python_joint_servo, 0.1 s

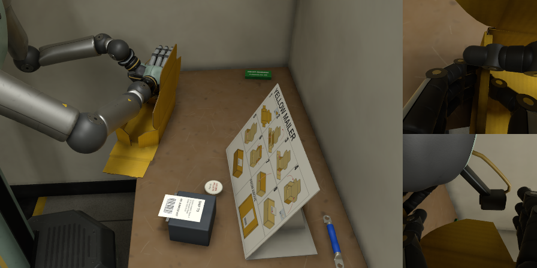R joints 52 14 -95 79 13 -4 57, 585 220 157, 47 86 -18, 8 16 98, 126, tips 0 -72 145, 23 72 147, 0 72 147, -23 72 147. L joints -2 16 0 105 -44 -56 123, 562 222 43, 59 -18 -79, -33 -94 -3, 3, tips 0 25 143, 23 5 144, 0 4 144, -23 4 143. Torso joints 814. Base. Camera 486 -1057 942, 13 74 -66, 98 -19 -2
right.servo_j([0.916, 0.250, -1.655, 1.383, 0.222, -0.074, 0.997])
right.gripper.move(0.126)
right.move_thumb(0.000, -0.072, 0.145)
right.move_index(0.023, 0.072, 0.147)
right.move_middle(0.000, 0.072, 0.147)
right.move_ring(-0.023, 0.072, 0.147)
left.servo_j([-0.030, 0.284, 0.004, 1.839, -0.772, -0.971, 2.147])
left.gripper.move(0.003)
left.move_thumb(0.000, 0.025, 0.143)
left.move_index(0.023, 0.005, 0.144)
left.move_middle(0.000, 0.004, 0.144)
left.move_ring(-0.023, 0.004, 0.143)
torso.move(0.814)
base.move(0.000, 0.000, 0.000)

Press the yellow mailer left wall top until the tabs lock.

right.servo_j([0.916, 0.289, -1.647, 1.442, 0.220, -0.100, 0.992])
right.gripper.move(0.109)
right.move_thumb(0.000, -0.062, 0.145)
right.move_index(0.023, 0.062, 0.147)
right.move_middle(0.000, 0.063, 0.147)
right.move_ring(-0.023, 0.062, 0.147)
left.servo_j([-0.035, 0.285, -0.003, 1.827, -0.759, -0.967, 2.136])
left.gripper.move(0.000)
left.move_thumb(0.000, -0.001, 0.132)
left.move_index(0.023, 0.018, 0.136)
left.move_middle(0.000, 0.018, 0.136)
left.move_ring(-0.023, 0.017, 0.136)
torso.move(0.813)
